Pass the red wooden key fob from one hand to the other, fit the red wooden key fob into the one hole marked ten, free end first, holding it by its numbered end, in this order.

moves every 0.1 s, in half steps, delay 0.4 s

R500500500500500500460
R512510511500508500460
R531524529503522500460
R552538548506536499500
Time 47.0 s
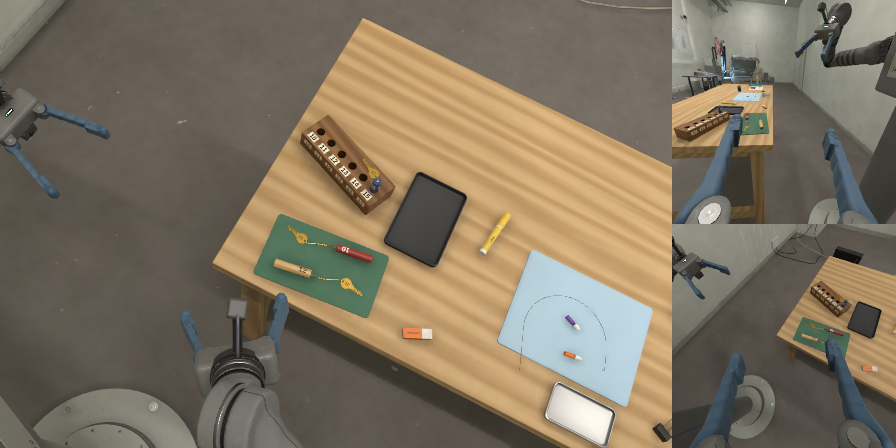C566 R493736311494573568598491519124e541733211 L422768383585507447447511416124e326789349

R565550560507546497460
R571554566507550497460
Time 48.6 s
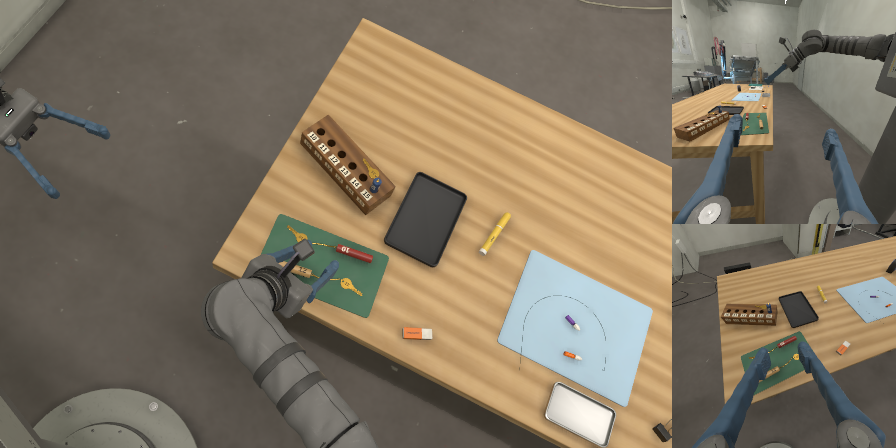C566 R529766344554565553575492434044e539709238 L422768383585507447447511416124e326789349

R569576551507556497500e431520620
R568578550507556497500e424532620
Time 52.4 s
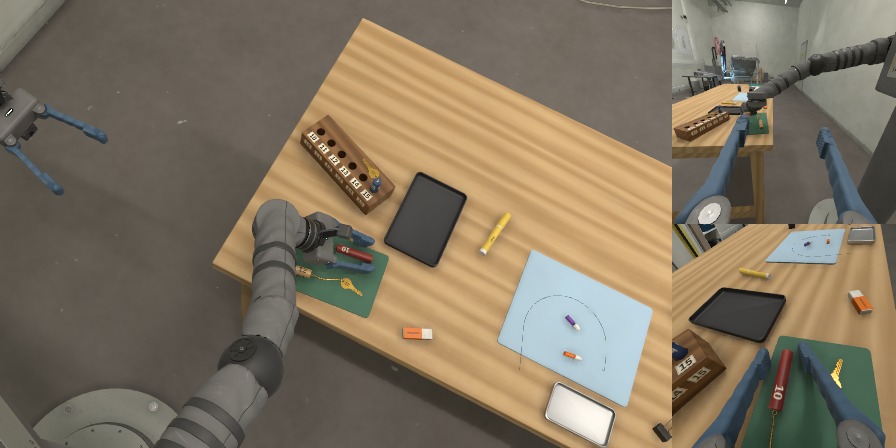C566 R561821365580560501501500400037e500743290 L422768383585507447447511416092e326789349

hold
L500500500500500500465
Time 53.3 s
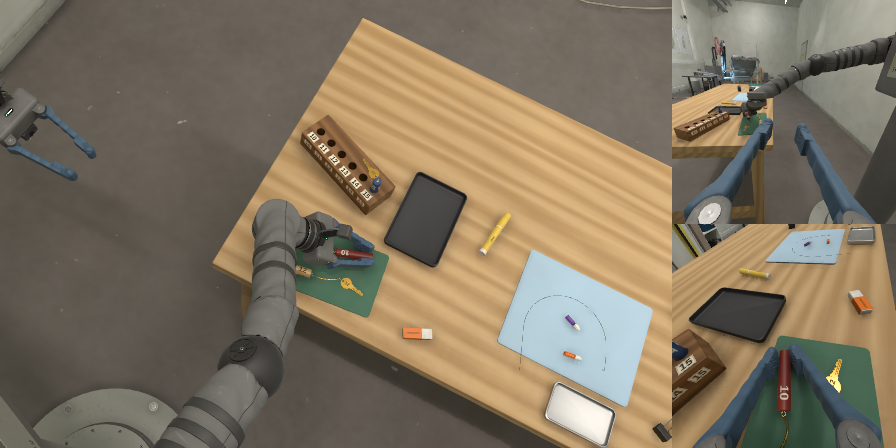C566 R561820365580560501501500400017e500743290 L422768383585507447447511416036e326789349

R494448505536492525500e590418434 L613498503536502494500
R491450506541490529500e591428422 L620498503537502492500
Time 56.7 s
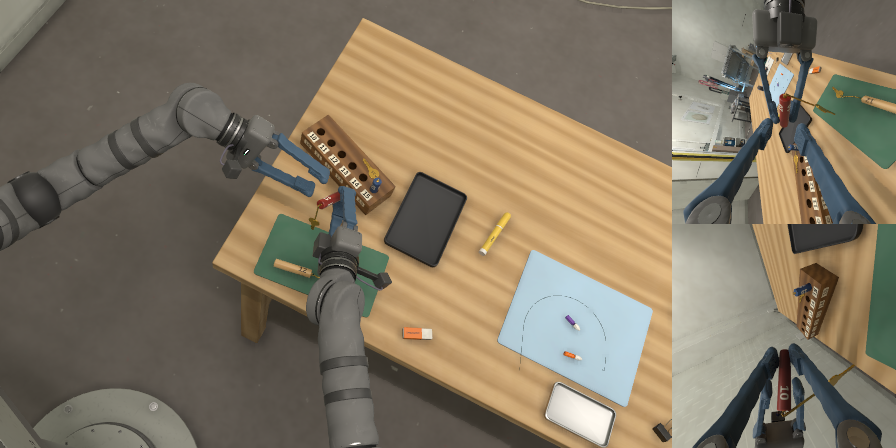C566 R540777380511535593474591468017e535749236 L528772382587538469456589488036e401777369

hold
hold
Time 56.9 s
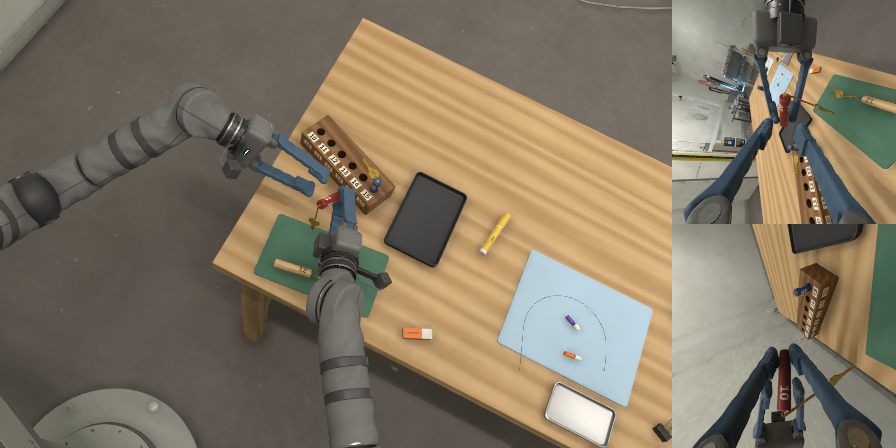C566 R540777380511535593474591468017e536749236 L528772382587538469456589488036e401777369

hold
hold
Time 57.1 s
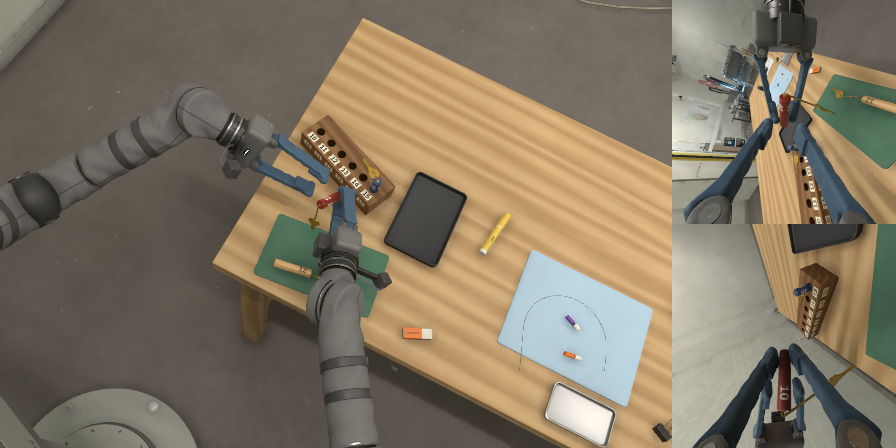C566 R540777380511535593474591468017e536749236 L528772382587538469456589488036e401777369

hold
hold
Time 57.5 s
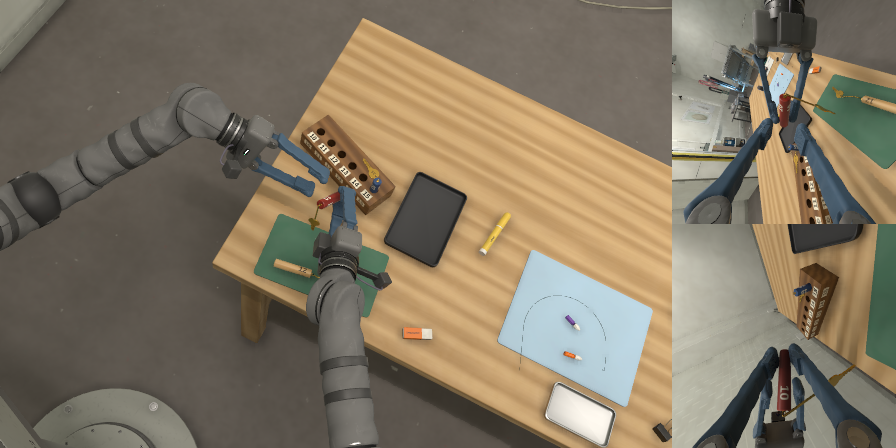C566 R540777380511535593474591468017e536749236 L528772382587538469456589488036e401777369

L526494435483502517500
L525496437e530498485
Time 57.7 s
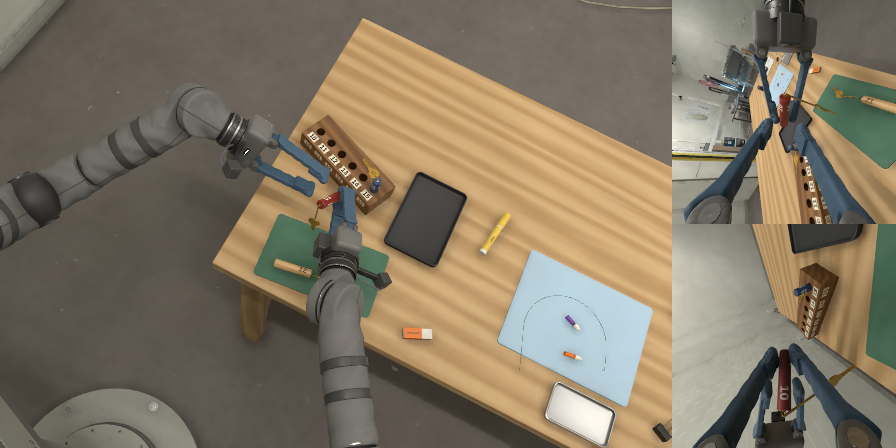C566 R540777380511535593474591468017e536749236 L528772382587538469456589488036e401777369

L516498453
hold
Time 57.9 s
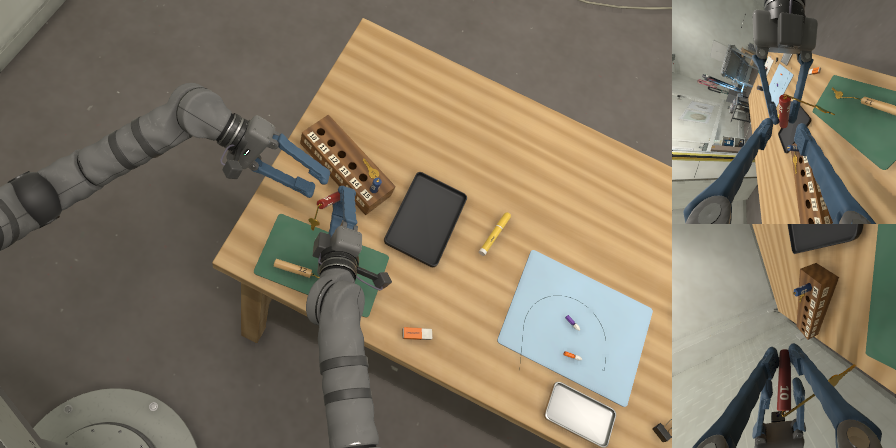C566 R540777380511536593474591468017e536749236 L528772381586539469455588486036e401777369

hold
hold
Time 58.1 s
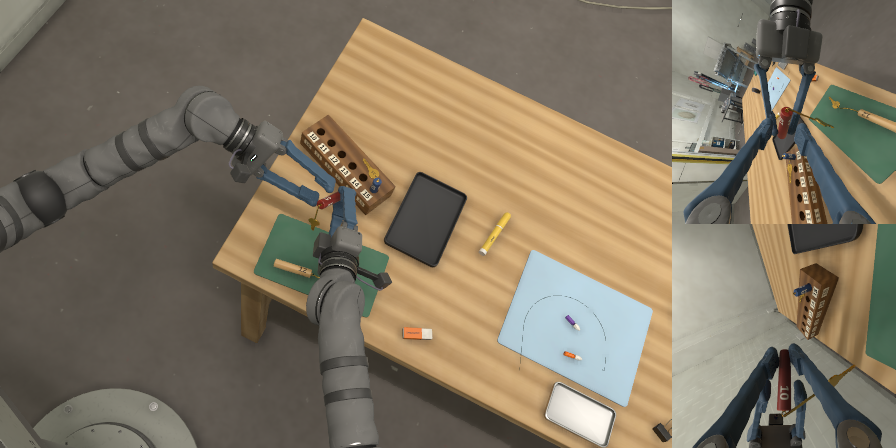C566 R541777379511536593474591468017e536749236 L531771376584542466450585482036e404775369

hold
hold
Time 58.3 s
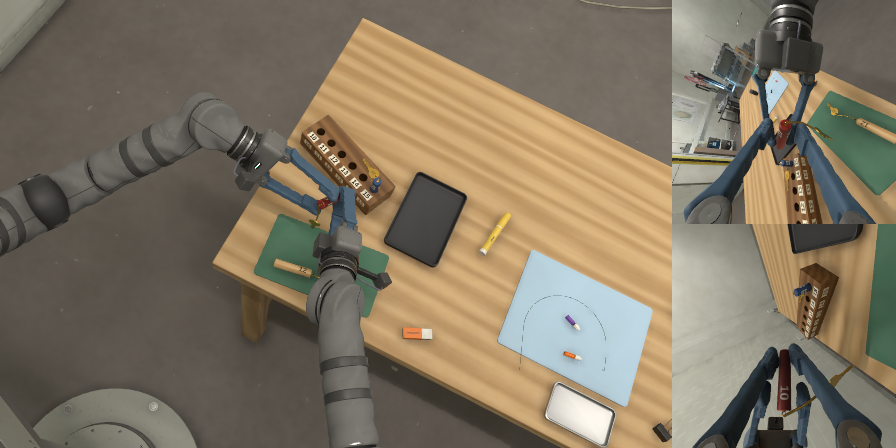C566 R540777379511535593474591468017e535749236 L532771372584543465449584481036e405776367

hold
L500500500500500500464
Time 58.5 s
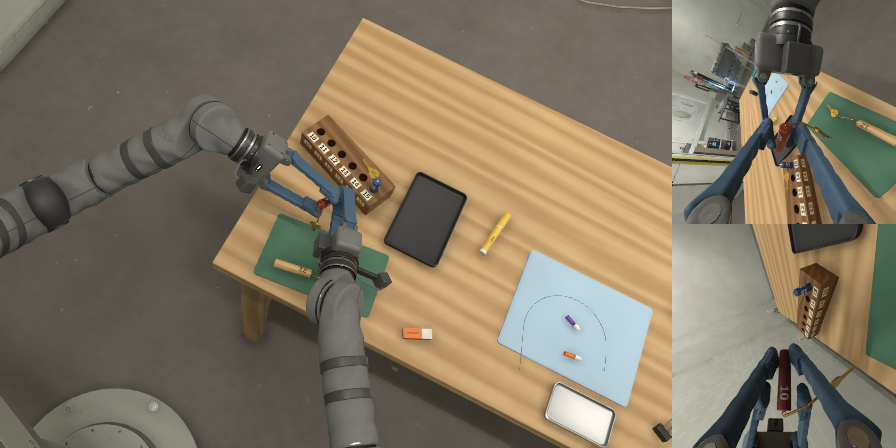C566 R540777380511535593474591468017e535749236 L532771371584543465449584481036e406776367

hold
hold
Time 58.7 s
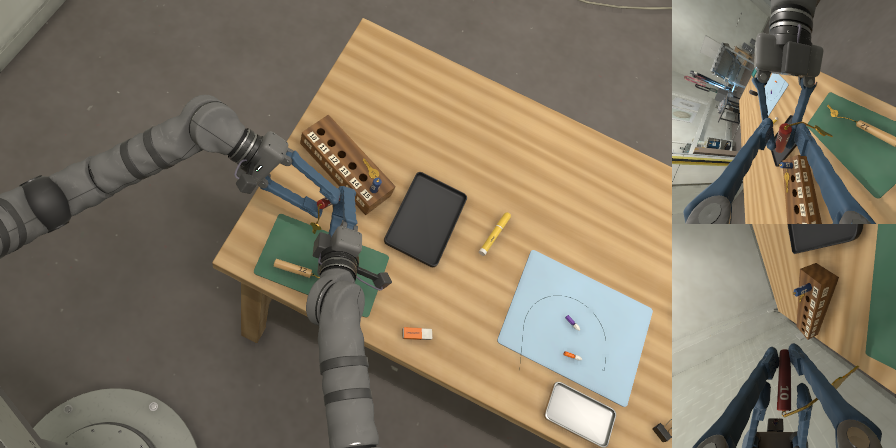C566 R540777380511535593474591468017e536749236 L532771371584543465449584481036e406776367

hold
hold
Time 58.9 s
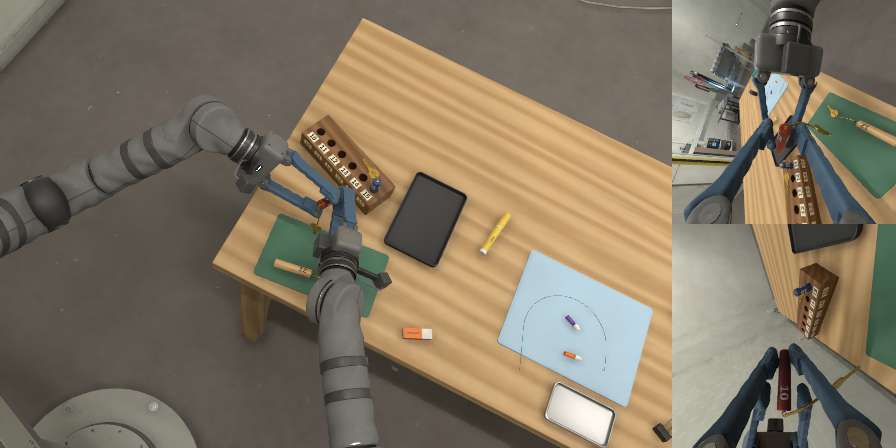C566 R540777380511535593474591468017e536749236 L532771371584543465449584481036e406776367

hold
hold
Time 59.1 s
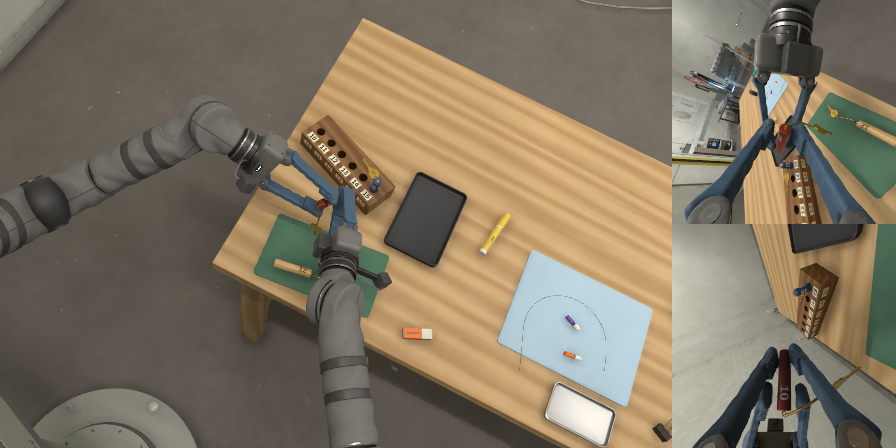C566 R540777380511535593474591468017e536749236 L532771371584543465449584481020e406776367

hold
hold
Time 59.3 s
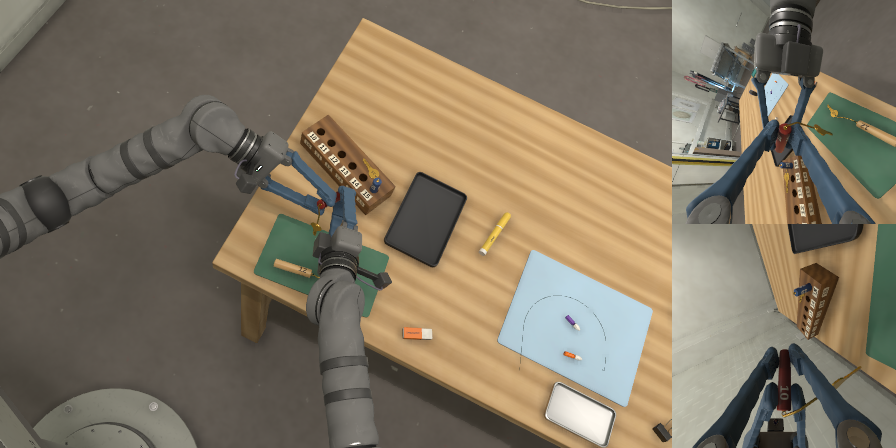C566 R540777380511535593474591468017e535749236 L532771371583543465449584481016e406776367

hold
hold
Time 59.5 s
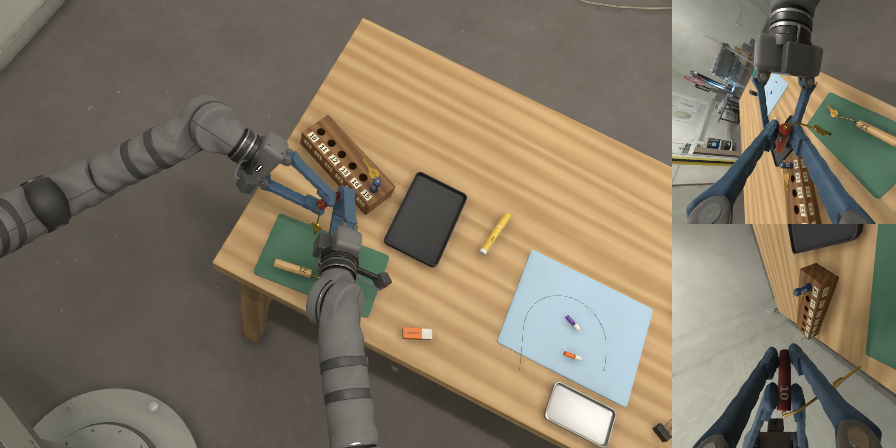C566 R540777380511535593474591468017e535749236 L532771371583543465449584481016e406776367

hold
hold
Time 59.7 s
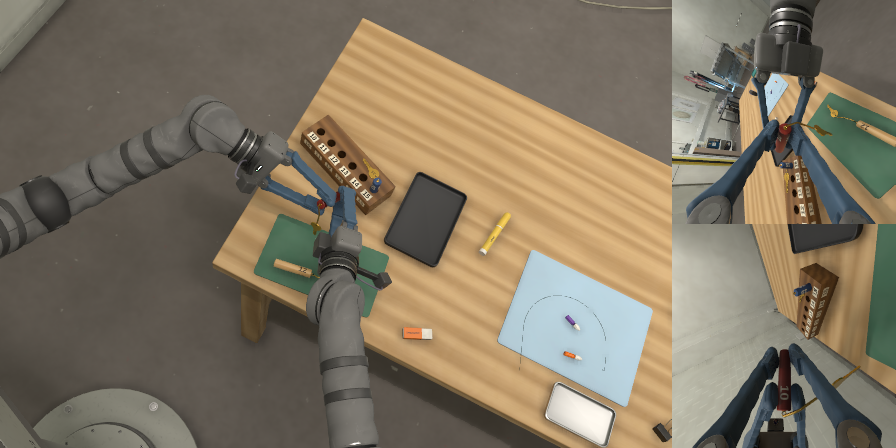C566 R540777380511535593474591468017e535749236 L532771371583543465449584481016e406776367

R500500500500500500519
hold
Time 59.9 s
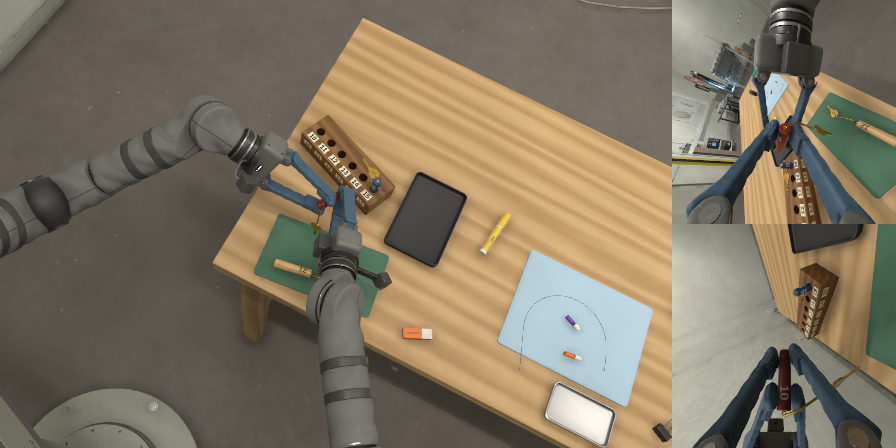C566 R540777380511535593474591468017e535749236 L532771371583543465449584481016e406776367

hold
hold
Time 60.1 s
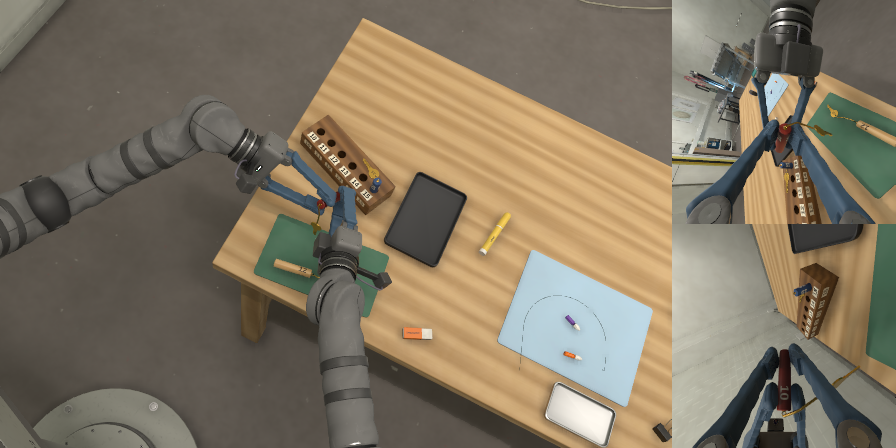C566 R540777380511535593474591468017e535749236 L532771371583543465449584481016e406776367

hold
hold
R502498494
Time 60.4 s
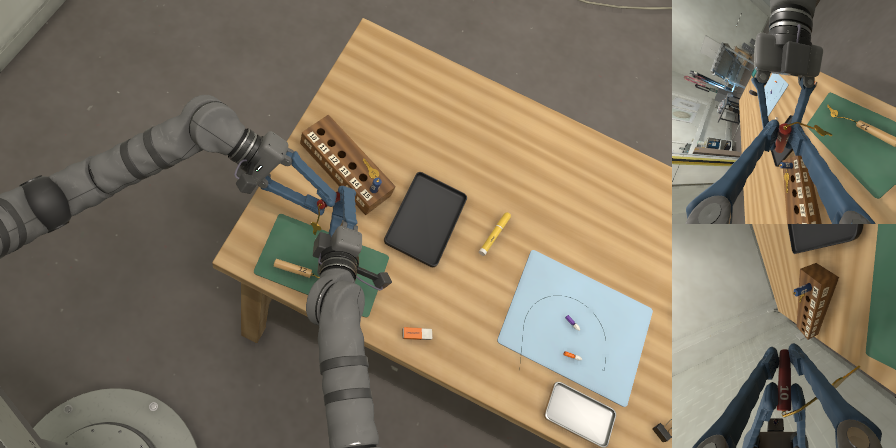C566 R540777380511535593474591468017e535749236 L532771371583543465449584481016e406776367

R504492473
R509484448 L501500506496498499500
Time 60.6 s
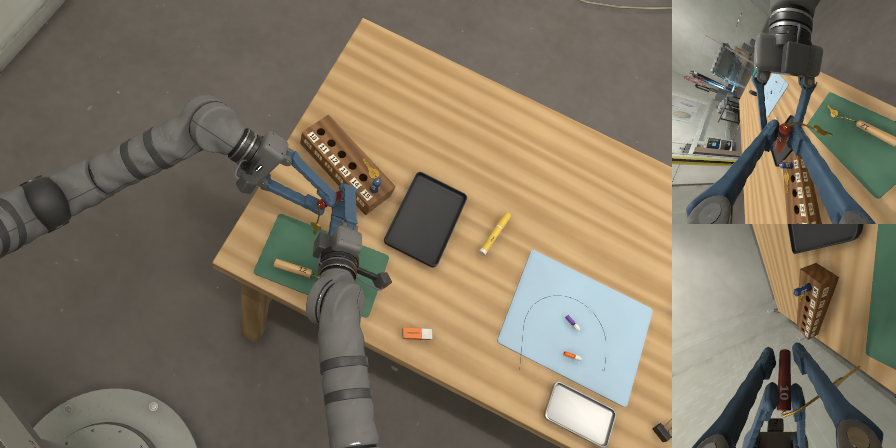C566 R540777380511536593474591468036e535749236 L532771371584543465449584481016e406776367

R514476420e519478421 L505498528486486502500
R517470402e520470402 L509498550478476504500
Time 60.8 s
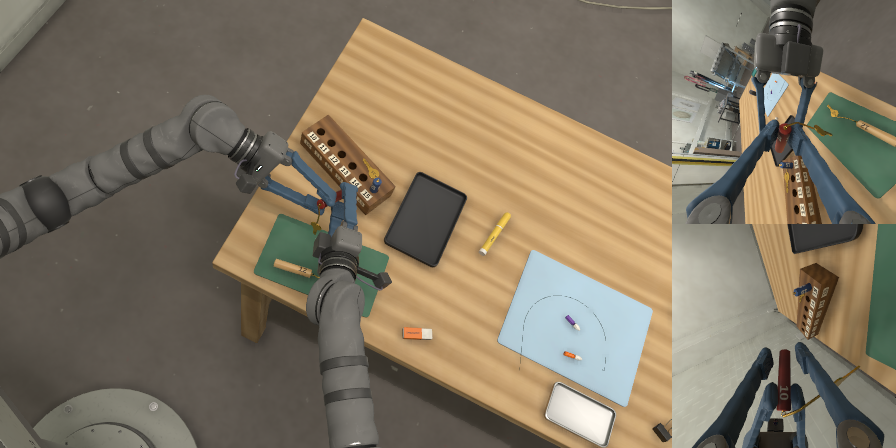C566 R540777380511536593474591468036e535749236 L532771371584543465449584481016e406776367

R518466391e518462391 L512496570469466505500
R516466389 L515496576467462506500
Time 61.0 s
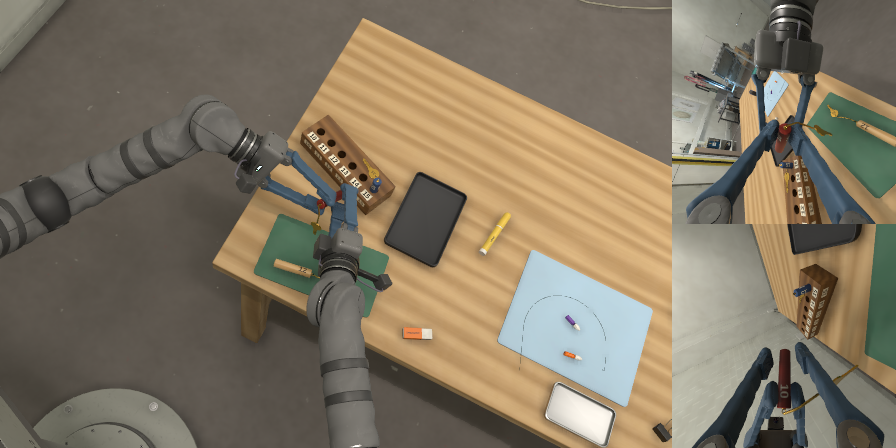C566 R541777378511536593474591468036e536749235 L532771371584543465449584481016e406776367

R515470398 L514498581465460505500
R511476418 L513498580465458505500
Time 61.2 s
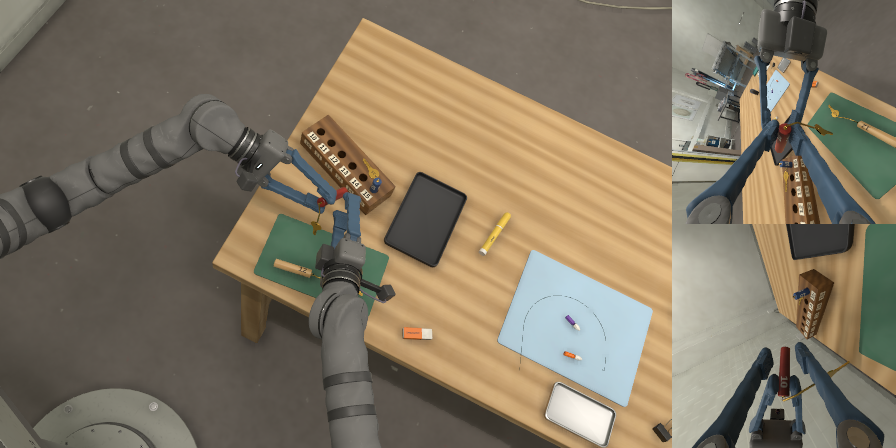C566 R542775371512535593474591468036e537748229 L533771373584542466449583476016e406776367

R508484447 L512500581465458505500
L512500581467458506500
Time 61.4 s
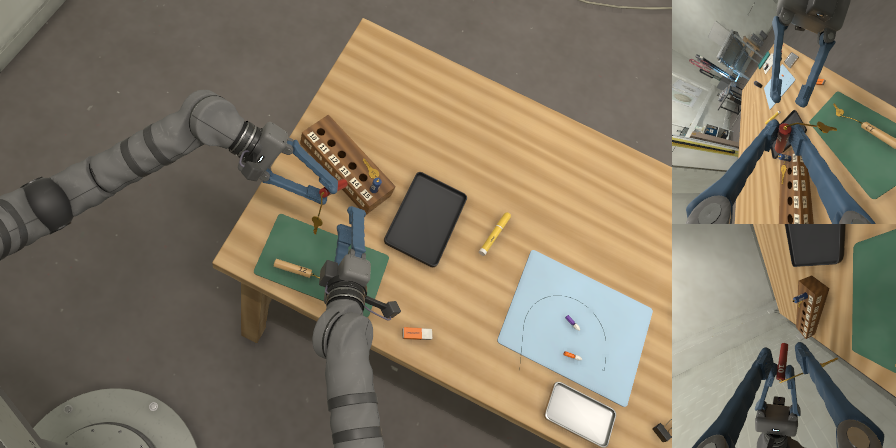C566 R543772363512535593474591468036e539746221 L534770378587541471451580465016e407776366

L512502581467460506500
L512502581467460506500e524492490
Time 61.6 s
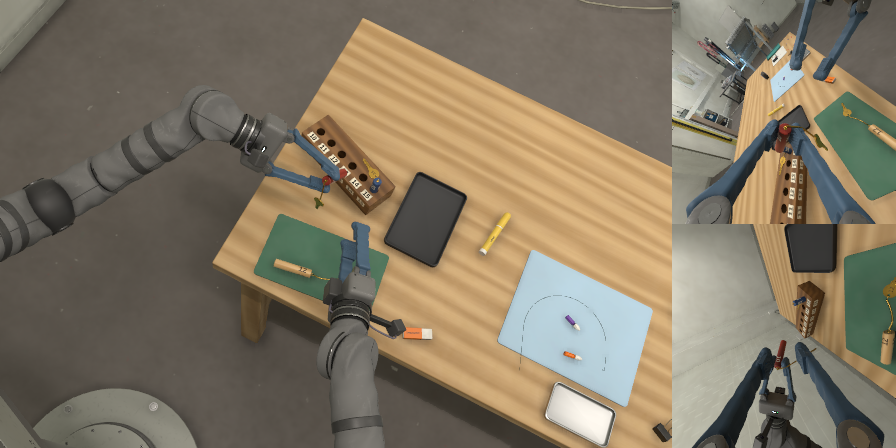C566 R545770355512535593474591468036e539743213 L535770385589539476454575453016e408776366

L510506580465460505500
L510508580464458506500
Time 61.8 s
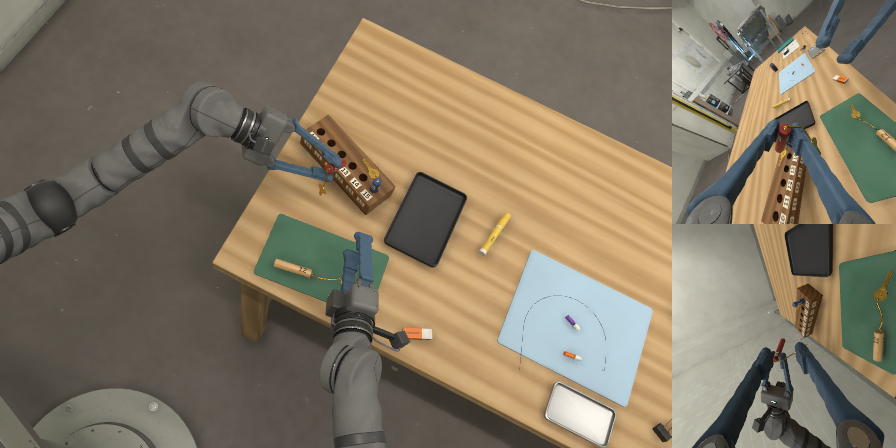C566 R545768351512535593474591468036e539741207 L536770391591539482459569441016e408776365

L507512581464458506500e514480508
L508512579465458508500e506470519
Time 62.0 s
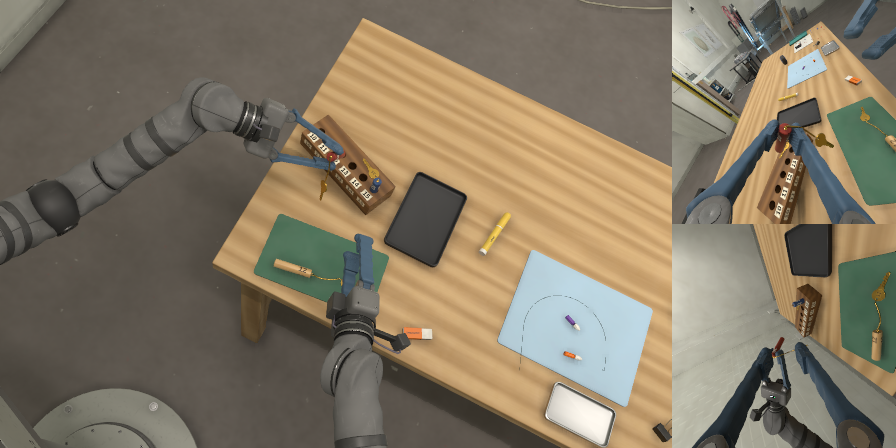C566 R545768350511535593474591468036e539741206 L536770397591539488464563431016e410775365

L506514579467458506500e503468524
L503518580467460506500e504464525
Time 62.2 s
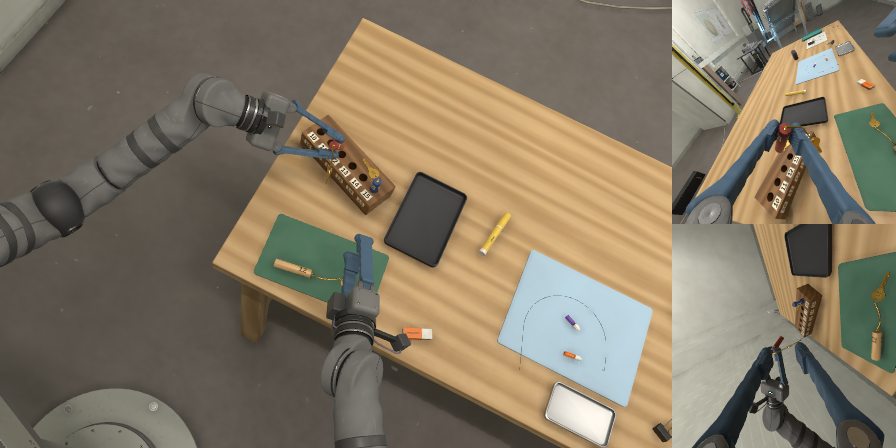C566 R545768350511535593474591468036e539741206 L537771403592539494471555422016e412775364

L501522579465460505500e504462525
L499530578465460505500e506462523
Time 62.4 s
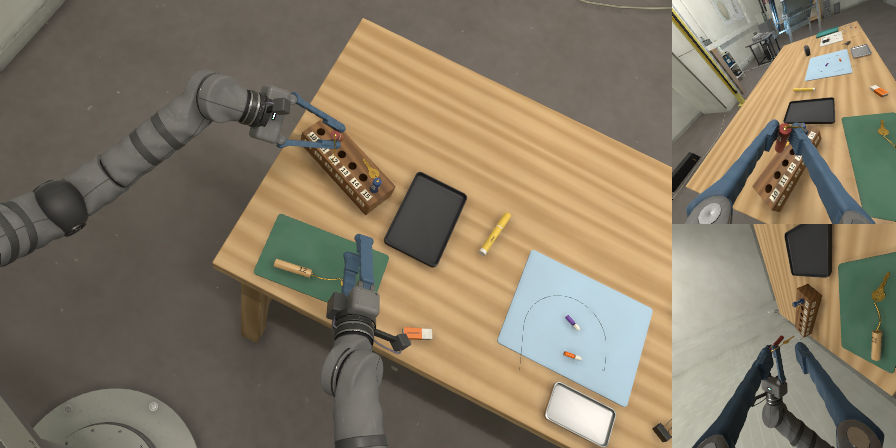C566 R545768350511535593474591468036e539741206 L538772410591541500480546414016e414773364

L496536573465460505500e508462520
L493542566467460506500e506466519
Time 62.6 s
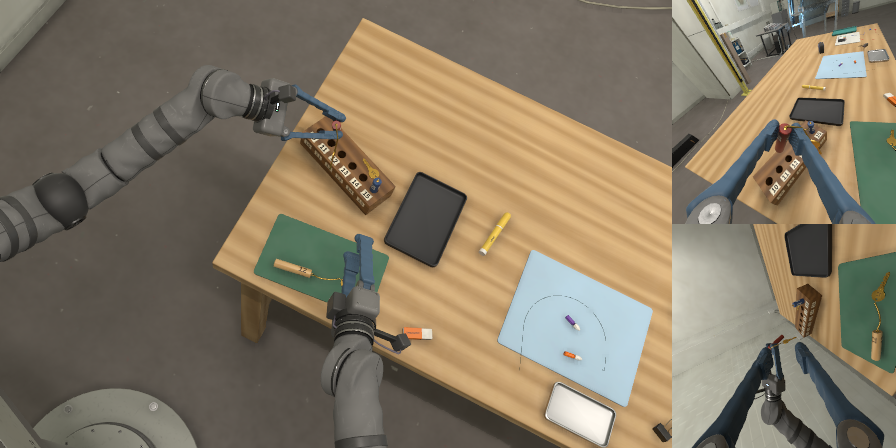C566 R545768350511536593474591468036e539741206 L538773416590543506489538408016e414771366

L489552558465460508500e503472517
L486560549468460507500e501480513
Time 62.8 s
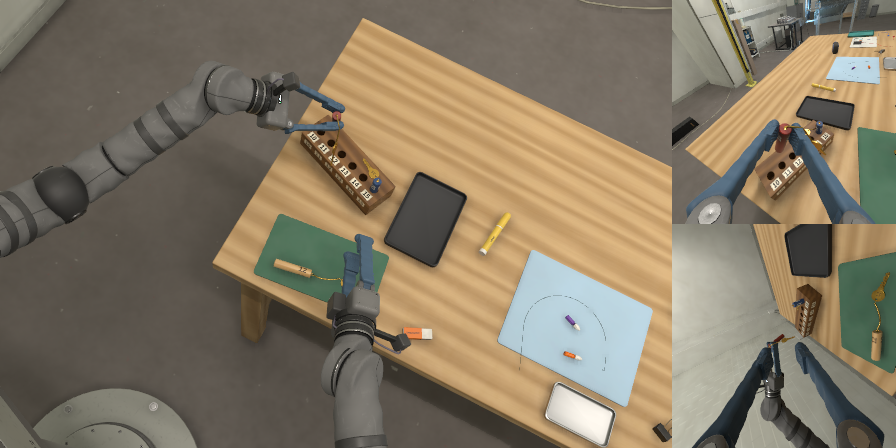C566 R545768350511536593474591468036e539741206 L539774422589545512498529404016e414768368

L480568535472466505500e491494509
L479568520481474503500e488508504
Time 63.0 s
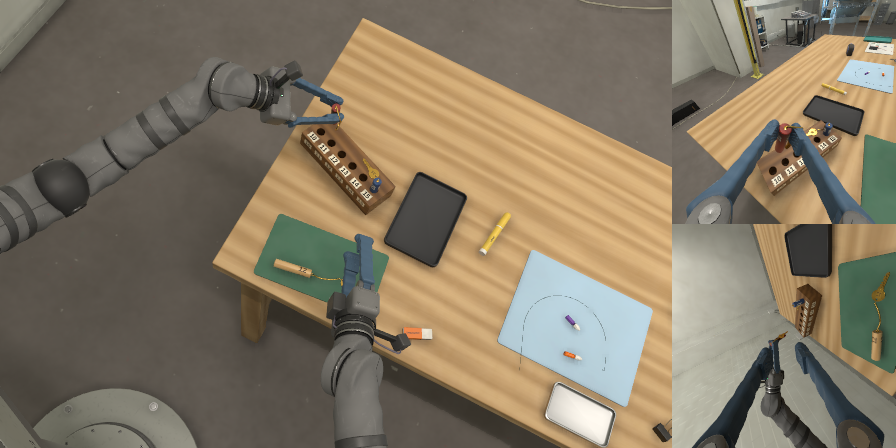C566 R545768350511536593474591468036e539741206 L538777427587547516508519402016e415765370

L484558509
L491544503494494501500
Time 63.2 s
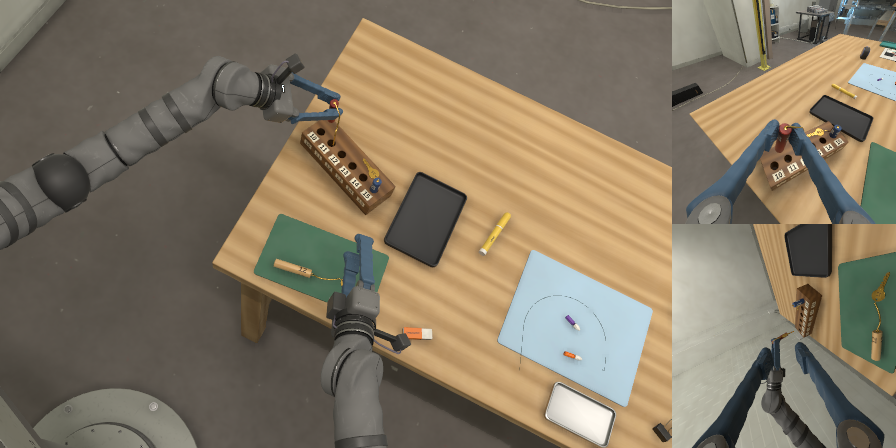C566 R545768350511536593474591468036e539741206 L538781432584550521518511402016e415762371

L496524502497498500500
hold
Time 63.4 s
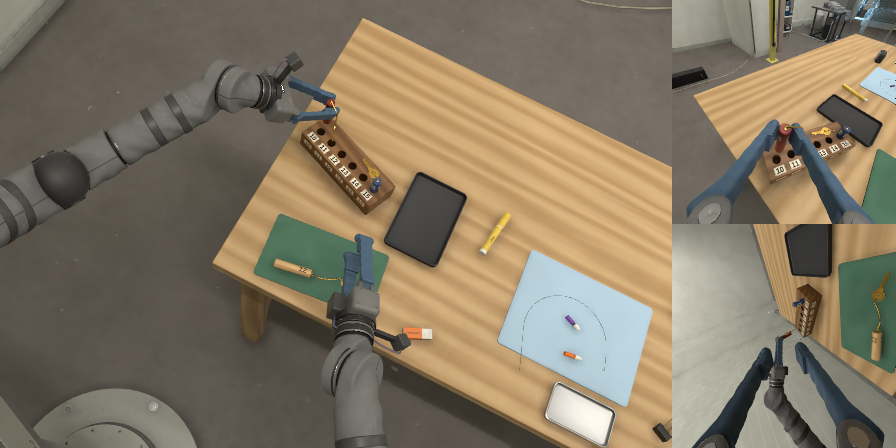C566 R545768350511536593474591468036e539741206 L536787435581553525527504404016e415761372

hold
hold
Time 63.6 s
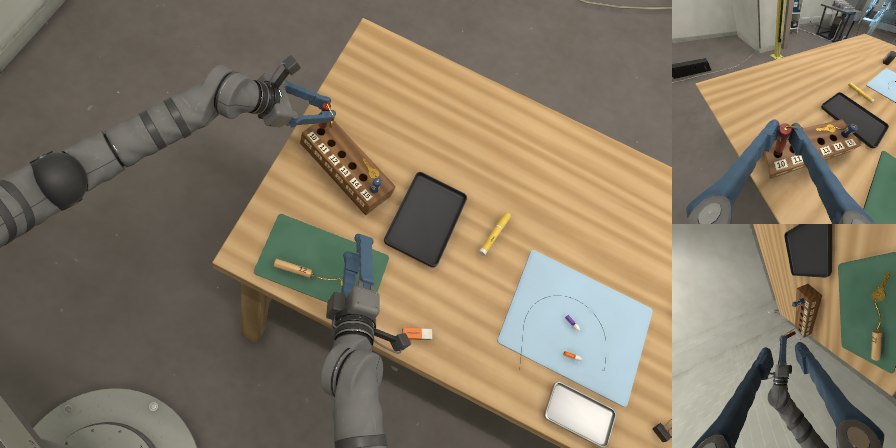C566 R545768350511535593474591468036e539741206 L535791435580554527531501405016e414762372

hold
hold
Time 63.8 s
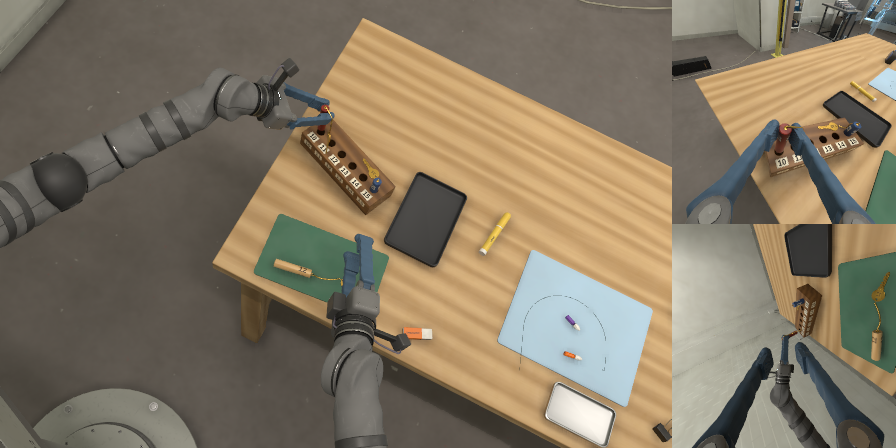C566 R545768350511535593474591468036e539741206 L534793436579555526531500405016e414763372

hold
hold
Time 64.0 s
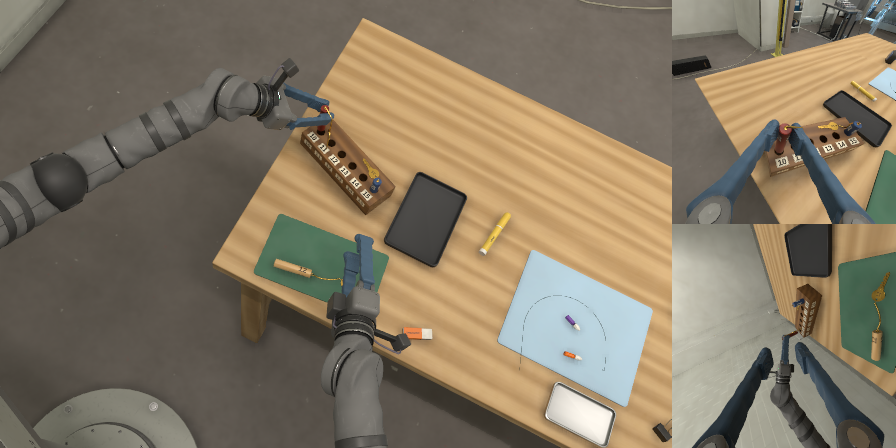C566 R545768350511535593474591468036e539741206 L534793436579555526531500405016e414763372

hold
hold
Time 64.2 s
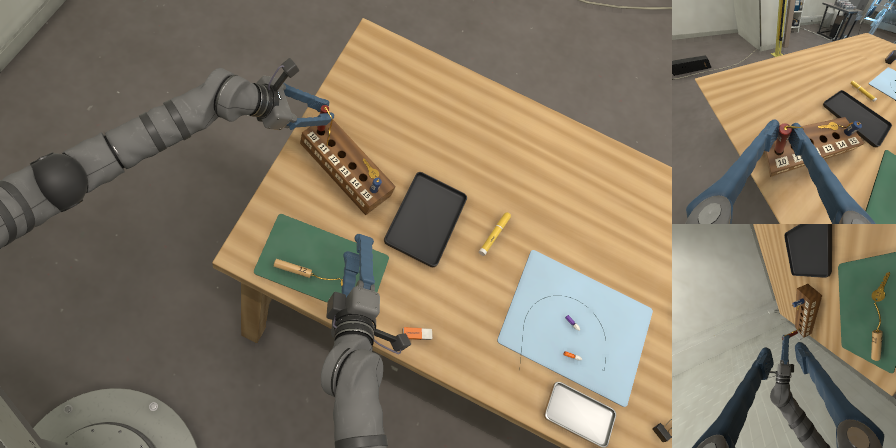C566 R545768350511535593474591468036e539741206 L534793436579555526531500405016e414763372

L501504498
L503508500
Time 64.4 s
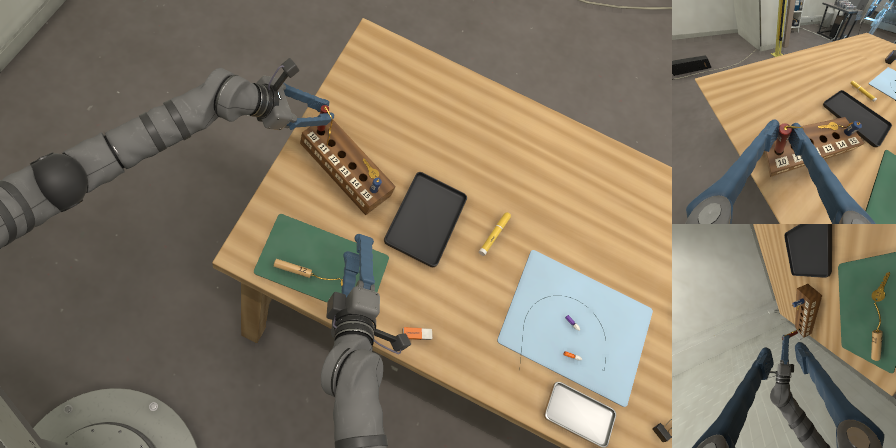C566 R545768350511535593474591468036e539741206 L534793436579555526531500405016e414763372

L503512500
L503514500
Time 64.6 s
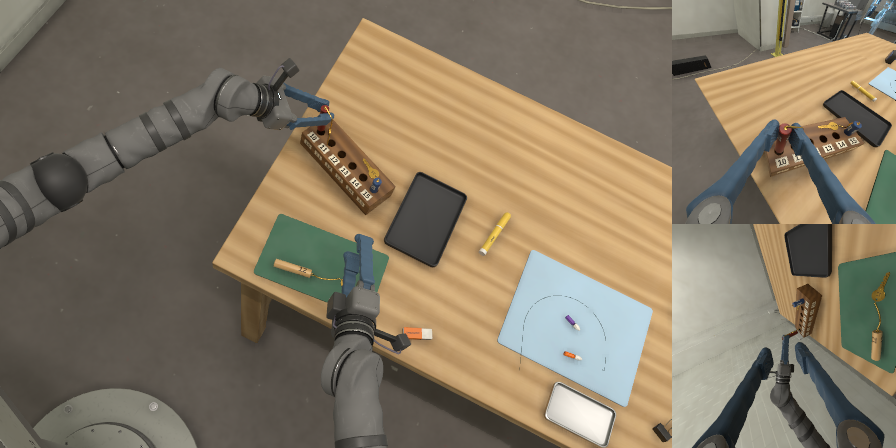C566 R545768350511535593474591468036e539741206 L534793436579555526531500405016e414763372

L503514500
L501516498
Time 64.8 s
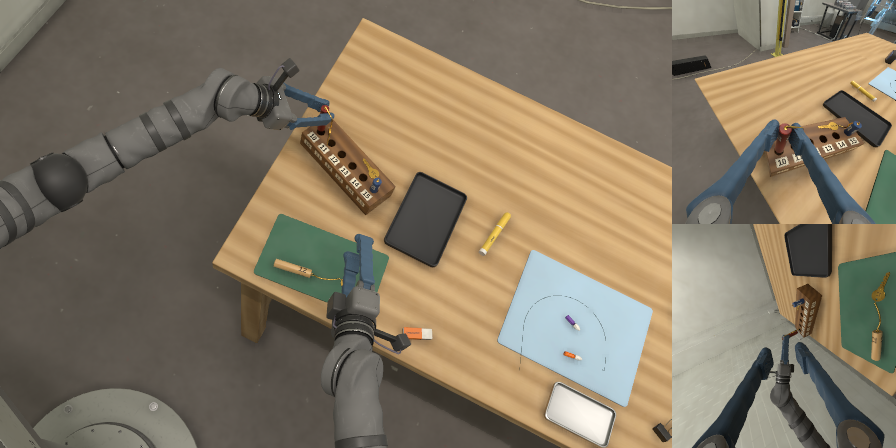C566 R545768350511535593474591468036e539741206 L535794435579555526531500405016e414763371

L500516500
L500516500
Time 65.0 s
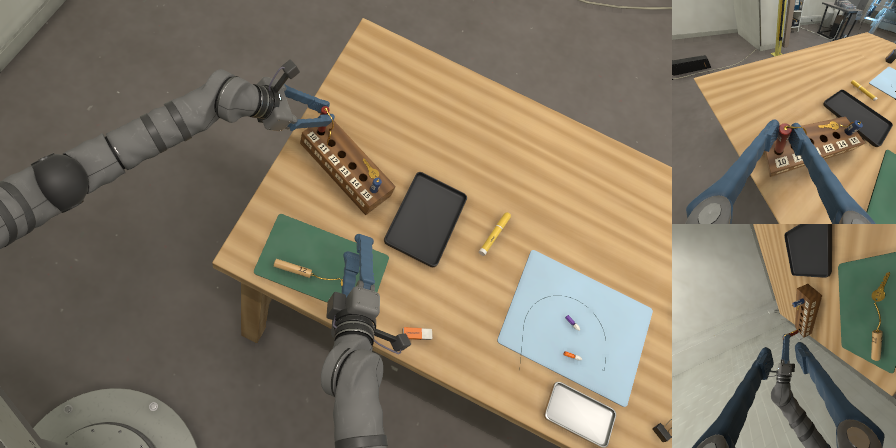C566 R545768350511535593474591468036e539741206 L535795435579555526531500405016e414763371

L500514500
L500514500
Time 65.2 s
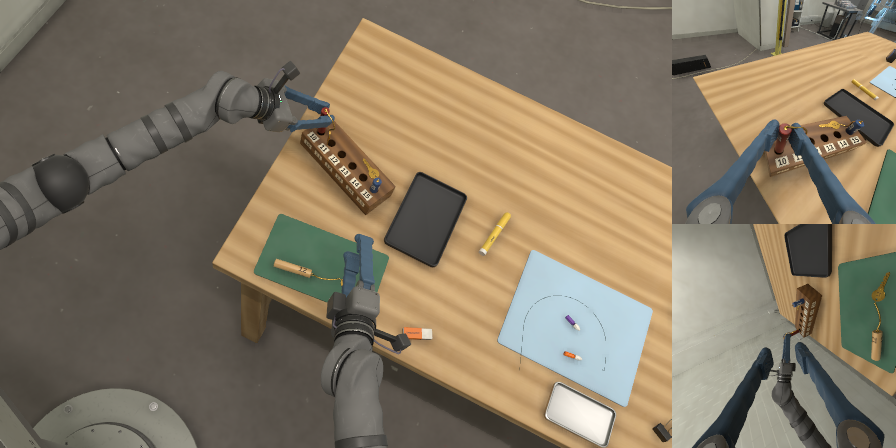C566 R545768350511535593474591468036e539741206 L535796435579555526531500405016e414763371

L500516500
L500518500
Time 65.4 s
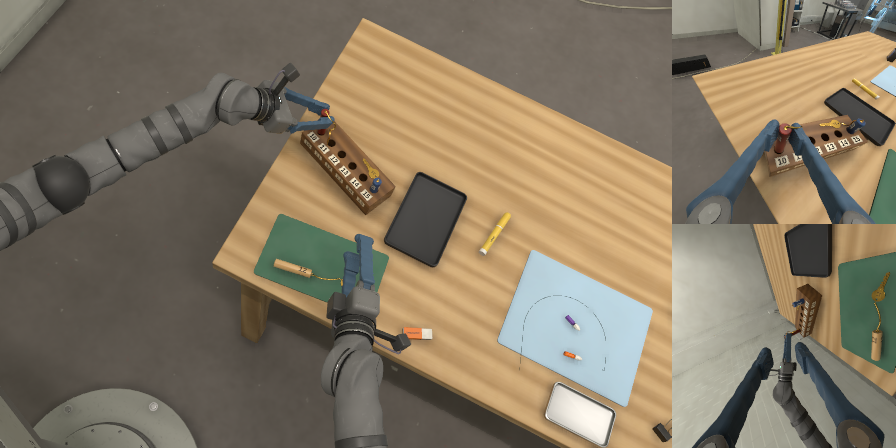C566 R545768350511535593474591468036e539741206 L535797435579555526531500405016e415763371

L500514500
L500512500
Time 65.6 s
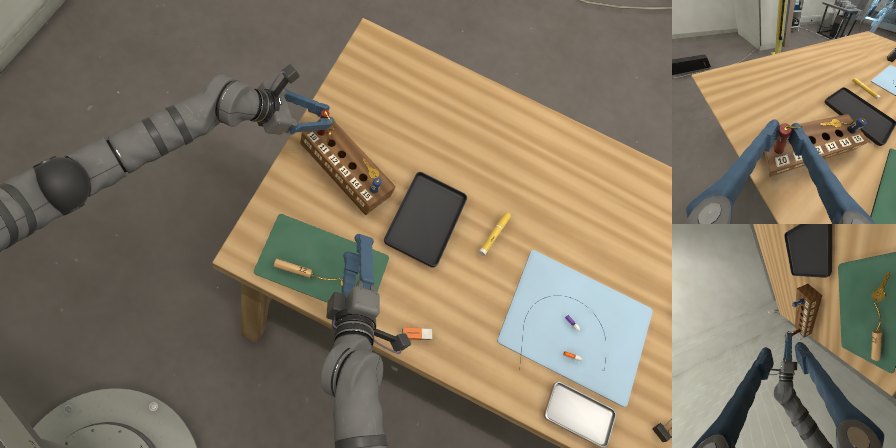C566 R545768350511535593474591468036e539741206 L535798435579555526531500405016e415763370

L500514500
L500514500
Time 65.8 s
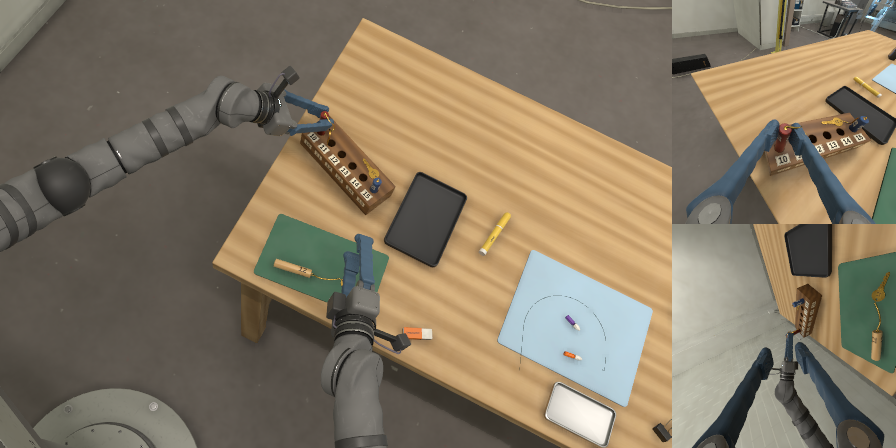C566 R545768350511536593474591468036e539741206 L535799435579555526531500405016e415764370

L500514500
L500514500
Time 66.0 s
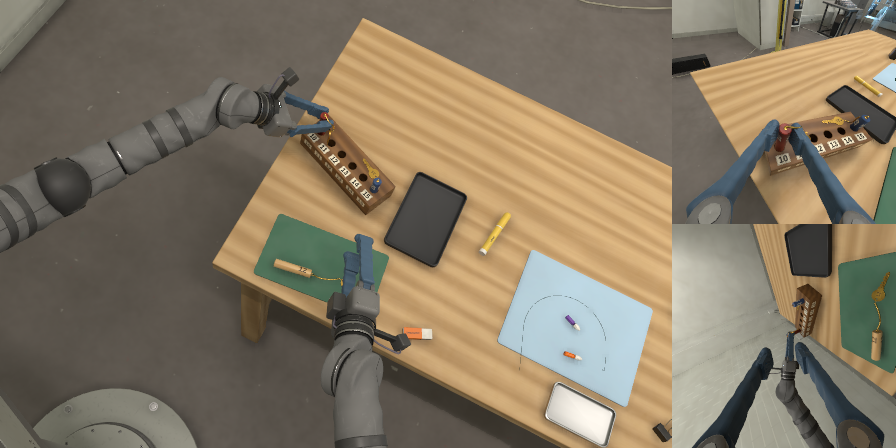C566 R545768350511535593474591468036e539741206 L535800435579555526531500405016e415764370

L500514500
L500514500
